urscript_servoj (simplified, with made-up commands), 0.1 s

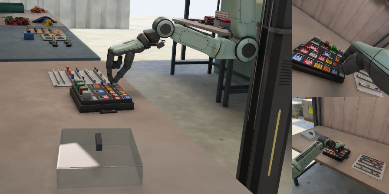R joints -13 -15 124 -2 -57 5, 510 112 922, 25 7 -96, 95 15 26, 0, tips 20 48 148, 22 67 150, 8 54 76, -14 51 67. Torso joints 725. Base. Camera 416 1462 1269, -2 -96 -29, -100 0 6
servoj([-0.2230, -0.2691, 2.1666, -0.0364, -0.9865, 0.0840])
rq_move(255)
set_thumb([0.020, 0.048, 0.148])
set_index([0.022, 0.067, 0.150])
set_middle([0.008, 0.054, 0.076])
set_ring([-0.014, 0.051, 0.067])
set_torso([0.725])
set_base([0.000, 0.000, 0.0000])

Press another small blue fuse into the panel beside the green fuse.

servoj([-0.2167, -0.2430, 2.1476, -0.0300, -0.9926, 0.0769])
rq_move(254)
set_thumb([0.023, 0.062, 0.144])
set_index([0.024, 0.053, 0.145])
set_ring([-0.014, 0.051, 0.068])
set_base([-0.009, 0.000, -0.0003])
